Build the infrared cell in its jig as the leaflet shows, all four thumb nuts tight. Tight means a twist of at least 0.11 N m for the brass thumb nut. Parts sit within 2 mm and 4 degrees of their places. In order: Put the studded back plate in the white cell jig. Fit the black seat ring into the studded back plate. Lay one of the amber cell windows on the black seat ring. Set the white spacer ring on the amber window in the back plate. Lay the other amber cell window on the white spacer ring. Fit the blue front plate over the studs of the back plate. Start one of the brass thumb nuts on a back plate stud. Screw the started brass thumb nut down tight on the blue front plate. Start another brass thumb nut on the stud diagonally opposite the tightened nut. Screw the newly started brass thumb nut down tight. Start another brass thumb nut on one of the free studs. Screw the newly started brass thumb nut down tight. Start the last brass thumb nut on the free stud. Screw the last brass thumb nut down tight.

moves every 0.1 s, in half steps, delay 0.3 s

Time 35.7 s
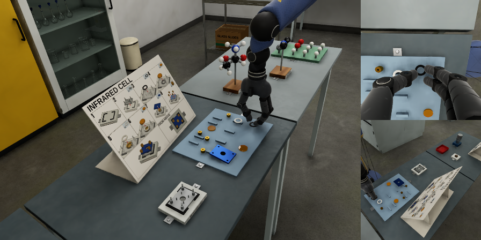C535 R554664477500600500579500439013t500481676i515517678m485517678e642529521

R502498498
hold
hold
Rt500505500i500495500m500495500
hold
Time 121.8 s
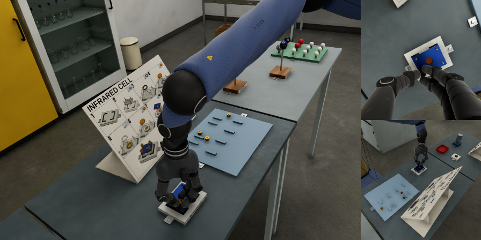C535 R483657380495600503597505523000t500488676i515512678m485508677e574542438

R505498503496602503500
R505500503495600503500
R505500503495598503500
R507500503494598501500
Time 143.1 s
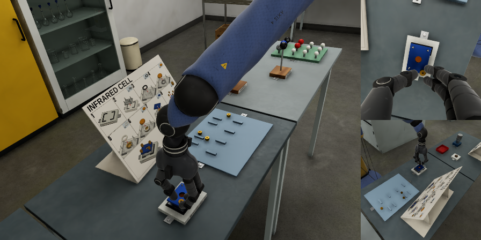C535 R483656381495600503596506472013t500482676i515517678m485517678e580513415

R503496495504418499500e496508503
R503496495504418497500e493514508
R503498495505416497500e496510499
R504498497506416499500e497506496
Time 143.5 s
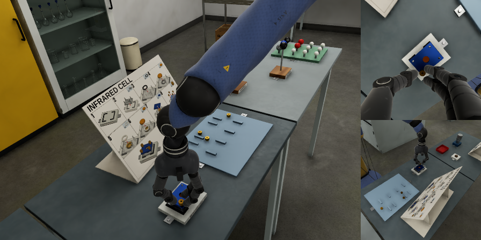C535 R483656380495600503594504533013t500482676i515517678m485517678e580512415

R505498497504416499500e498506498
R504498497504418497500e496510503
R504498499505418497500e496508499
R506500499506416499500e496506501
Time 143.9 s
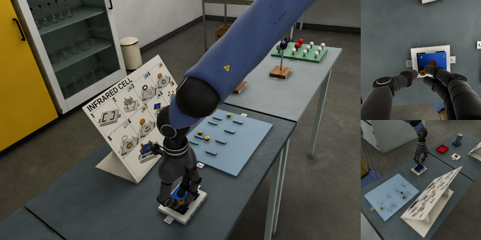C535 R483656379495600503557500582013t500482676i515517678m485517678e580512415

R506502499504416499500e498504498
R506504499504420497500e495514507
R504504501504424497500e492524520
R504504501504440499500e490528522
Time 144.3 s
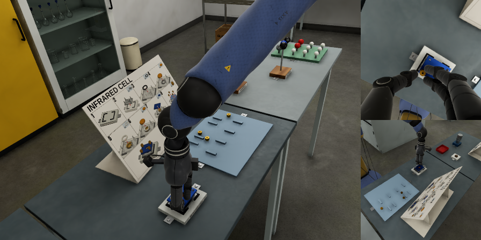C535 R484656379495600503506497600013t500482676i515517678m485517678e580512415

R502502502502460500500e492522518
R502498500502480500500
hold
R504498497500500500500
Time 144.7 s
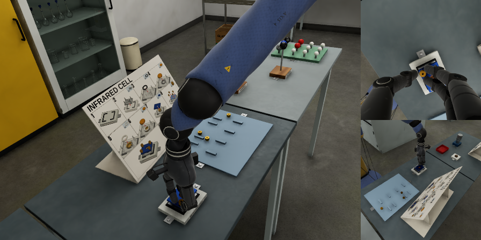C535 R485658379495600503450495586013t500482676i515517678m485517678e579516419

hold
hold
R502498498t500505500i500495500m500494500e495516505
Re494520511
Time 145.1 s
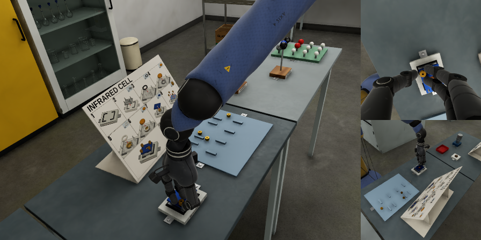C535 R485658379495600503445495583013t500482676i515517678m485517678e579515419

R504498497500504500500i500495500
R502498500500512500500t500505500i500495500m500494499
R502498498498532500500t500502500i500495500m500494499
R499498496496556503500t500499500i500494500
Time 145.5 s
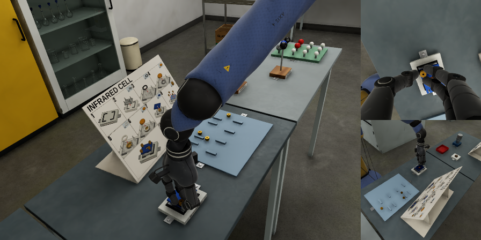C535 R485658379495600503445495584006t500485676i515514678m485514679e579517421

R498498498496582503500t500502498i500497498m500497498
R498498498494600501500t500505498m500497498
R498498498495608503500t500506498i500498498m500496498
R498498500495608503500
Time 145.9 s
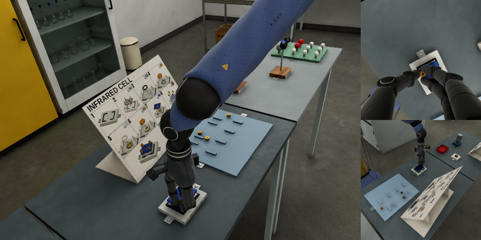C535 R484658379495600503467496594002t500486677i515511679m485510679e578520424

R500498500495608503500i500497499
R498498502495610503500
R498498502495610503500
R500498502495608503500
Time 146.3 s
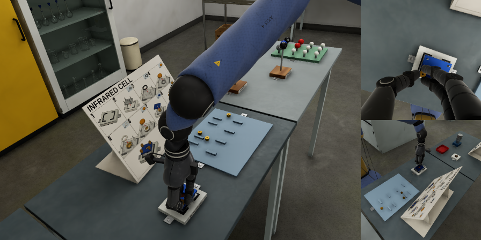C535 R483658379495600503551501586001t500487676i515510678m485511678e576532433

R501498504494606501500
R503498504494604501500
R503498504495604503500e494538509
R503498504496604503500
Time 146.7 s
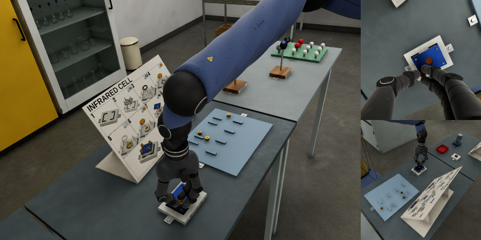C535 R483658380494600503595505531001t500487676i515510678m485510678e574540437

R505498503496602503500
R505498503495600503500
R505498503495598503500
R506498501494598501500i500499500
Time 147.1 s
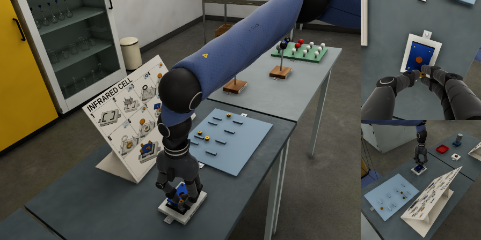C535 R483658381495600503589506454000t500487676i515509678m485511678e574548440

R506498501494598501500
R506500499495596503500e496528501
R506498499496594503500
R506498499496594503500e500512500
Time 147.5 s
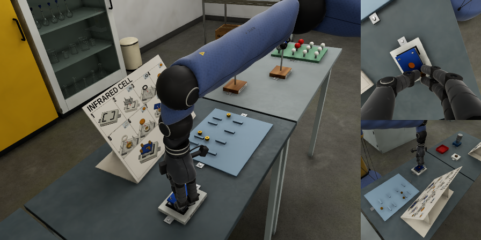C535 R484658381495600503534504406000t500488676i515509678m485511679e573555444

R505500497495596503500e500502498
R505498497495596503500e500500498
R505498497494594501500e497508495
R504498497494594501500e496504493
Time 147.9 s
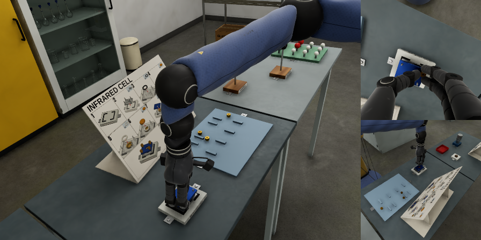C535 R485658381495600503464501407000t500488676i515510678m485511679e573560445

R503498495495594503500e497506495
R503498495496594503500e499506496
R503498495495594503500e496506493
R501498496495594503500e499498494
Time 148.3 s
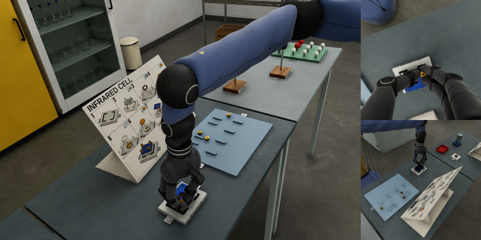C535 R485658381495600503412497453000t500488676i515510678m485511679e573559445

R501498496496584503500e500482492
R502498498496570501500e499466486
R500498498498544500500
R502498500e501490496
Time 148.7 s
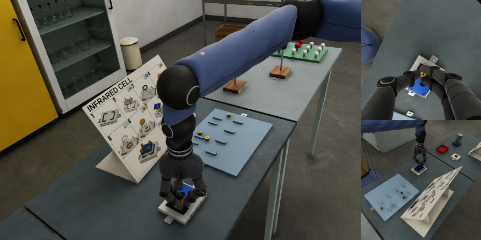C535 R485658380495600503405494529000t500488676i515508677m485512679e573558444

hold
hold
hold
R502498500500498500500t500502499i500501500m500495498
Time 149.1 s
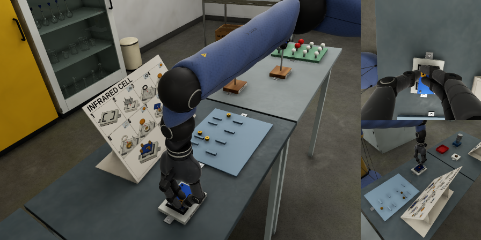C535 R485658379495600503415494553000t500489676i515507677m485512679e574553443

R502496500500494500500t500499500i500504501m500499499e501482494
R502494500502482500500t500495500i500508501m500503499e501468487
R504490501502464500500t500494500i500509501m500504499
R502490502504438499500i500509501m500504499e502472491
R503490504504416497500t500497501i500506501m500503500e501466485
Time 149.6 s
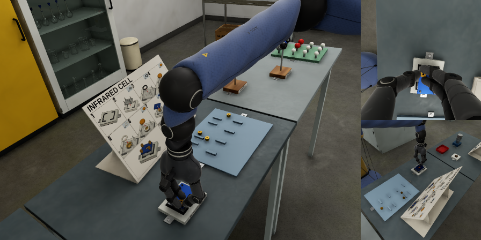C535 R485658379495600503415494552000t500488676i515507677m485512679e574551443

R502492502505408497500i500502501e503466485
R500494502506408499500e503470487
R500496502504410497500
R500498502504414497500
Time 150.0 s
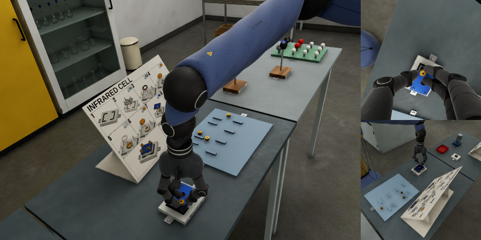C535 R485656380495600503400495502012t500482676i515517678m485516678e575542440

R498498500506414499500
R495496497506410499500
R493496495505408497500
R493496495505408497500
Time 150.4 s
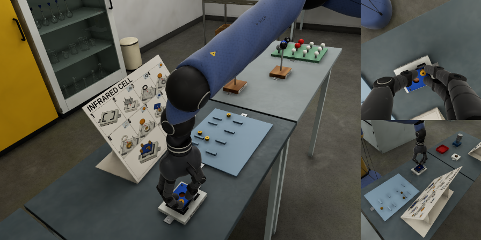C535 R485656381495600503420498440012t500482677i515517679m485517678e576535438

R493500495504410497500
R493498495504416499500e497490478
R496498499504434499500e494510491
R500498498502454500500
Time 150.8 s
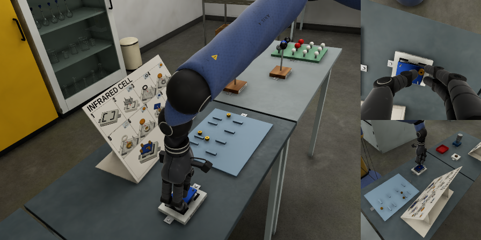C535 R483656380495600503477502403012t500482677i515517679m485517678e576530432

R502500498502476500500
R502496500502492500500
R504496497500498500500
hold
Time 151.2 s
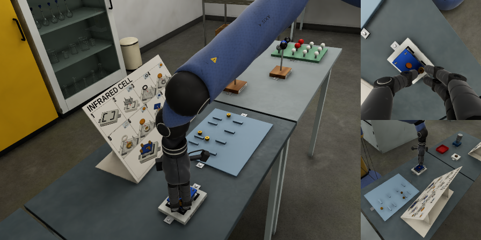C535 R482657380495600503520504402012t500482677i515517678m485517678e576529430

hold
hold
hold
R500498500t500506500i500494500m500496501
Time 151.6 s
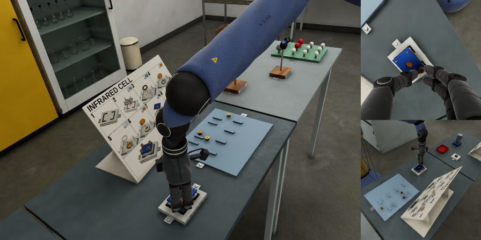C535 R482656380495600503522504403012t500482677i515517678m485517678e576529431

R500500500m500496501
R500500500t500506500i500494500m500495500
Rt500506499i500498499m500493499
Rt500501499m500494499
Rt500505497i500494497m500496498
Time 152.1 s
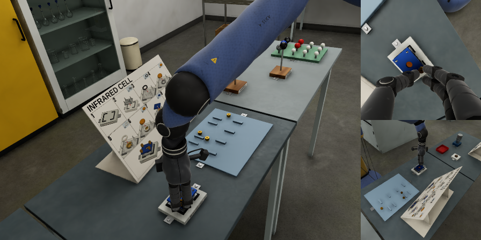C535 R482657380495600503522504403004t500486677i515513679m485514679e576529430

Rt500504498
Rt500505498i500493498m500499499
hold
Rt500502500
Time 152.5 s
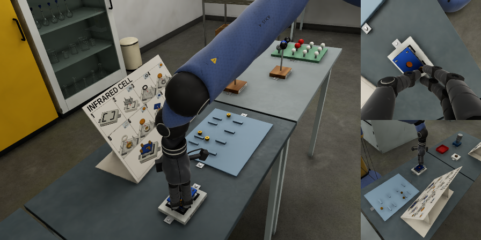C535 R482657380495600503522504403000t500490675i515512678m485508677e576529430

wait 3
R500504500t500502499i500494498m500498499
R500508500500502500500t500503499
R500512502500506500500t500502499i500495498
R500516502500512500500t500501500i500495499m500499500
R500516502498526502500
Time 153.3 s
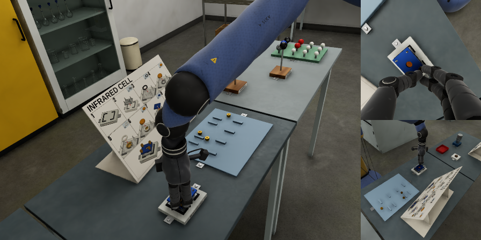C535 R482657380495600503522504403000t500493675i515511678m485508677e576530430

R500516502498544502500
R501516504498558500500
R501516506496566501500
R503516505496568503500t500502499i500494498m500498499
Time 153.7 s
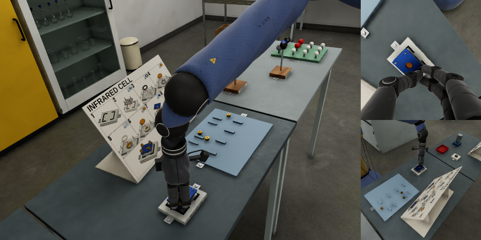C535 R482657380495600503511503401000t500494674i515511678m485508677e575531431

R503516505496568503500
R505516505498570502500t500504499i500493498m500497499e495536513
R505516503498570502500e497534513
R505516503496570503500t500505498i500492497m500496498e495538513
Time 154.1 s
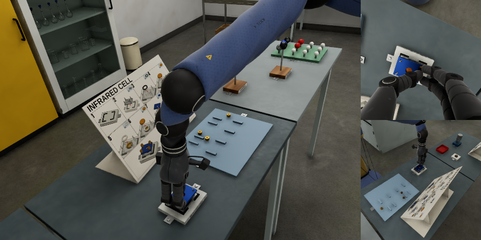C535 R482657381495600502460500408000t500494674i515510677m485507677e575539437

R505516503496568501500e498526509
R504516501498556500500t500506497i500490497m500495498e497510496
R504516501500542500500e500508500
R504516499500524500500t500508497i500489497m500495498e498512500
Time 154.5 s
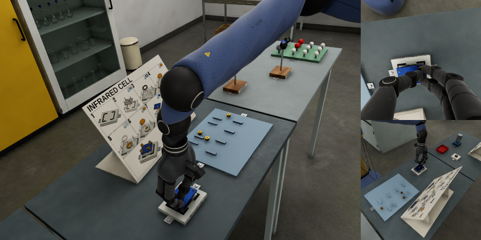C535 R483657382495600503425498434000t500494674i515510677m485507677e574543439

R504516499500510500500
Rt500510496i500488496m500494497
hold
Rt500511495i500487495m500493497
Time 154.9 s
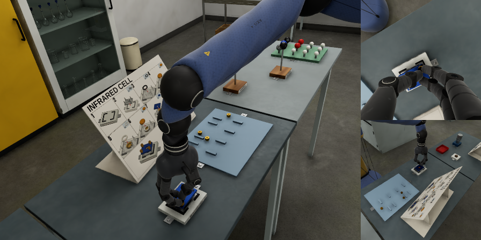C535 R483657382495600502408496461000t500494674i515510677m485506676e575542440

hold
R504516497502506500500t500512494i500485494m500492496
R505516497500530500500
R505516497498552500500t500513493i500484494m500491496e497508495
R507516496498554500500e499504496
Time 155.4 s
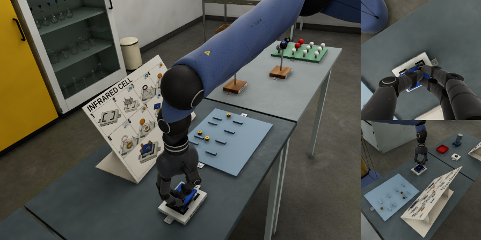C535 R483657382495600502408496462000t500494674i515511677m485505676e575542440

R507516494500542502500t500515492i500484494m500490496e498514500
R505516495500524500500
Rt500516491i500483493m500490495
hold
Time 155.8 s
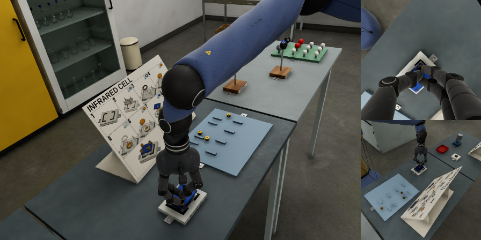C535 R484657383494600502400495494000t500494674i515510677m485504675e575542441

Rt500518490i500482493m500489494
hold
Rt500519490i500481493m500488494
Ri500481492
Rt500512493i500488495m500495496
R505514493t500497499i500500499m500506500
R505506493t500487502i500508501m500514502
R503498495t500485503i500510502m500514503
R503484495t500485504i500511503
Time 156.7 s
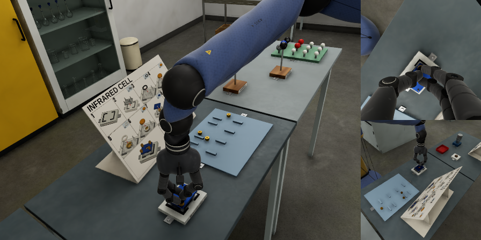C535 R484657383494600503400494500000t500494674i515510676m485504675e575543441

R504472497t500493502
R504466501499494506500t500499500i500502500
R505466505501484514500i500499500
R510468518504464530500e536462576
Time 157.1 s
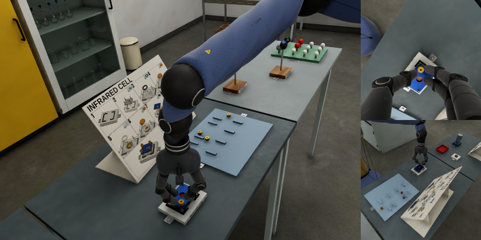C535 R484654382495600503400495500019t500478677i515520678m485518678e575541441

R516470529507444543500t500501500e556454611
R524470548517428552500e571448624
R529472561528418553500e579450622
R534478575539420551500e578454606
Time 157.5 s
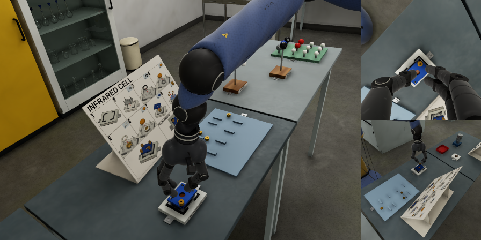C535 R485649385479598502404480481018t500479677i515519678m485519678e579536450

R534484583548426545500e574460591
R535492587555430529500e563460564
R534498591562432513500e551456540
R532498591568432502500e545448521
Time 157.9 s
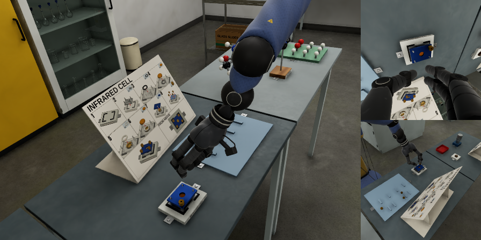C535 R490643399443582500444461427017t500479677i515519678m485519678e595523474

R532498591569434496500e541446510
R532496591568436492500e538446504
R530496592567436490500e535450501
R527500590563434481500e530452496
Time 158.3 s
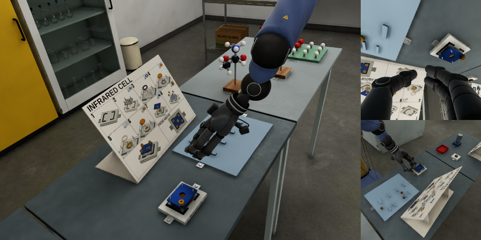C535 R496643419434575504493500400017t500479677i515519678m485519678e607512484

R526502584559434469500e523452485
R522508575548432457500e509460474
R517520562537430445500e487476460
R510528549528426441500e463494449
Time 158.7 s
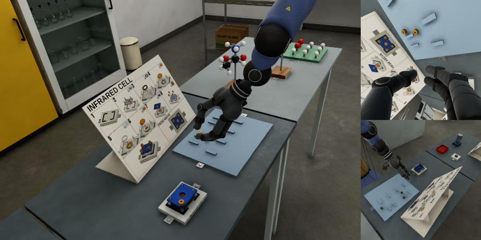C535 R503643440439579510542543420017t500479677i515519678m485519678e616500484

R505536532518426439500
R500538520506434441500e431546453
R498540509498452451500e432576478
R498534502497474466500e446578495
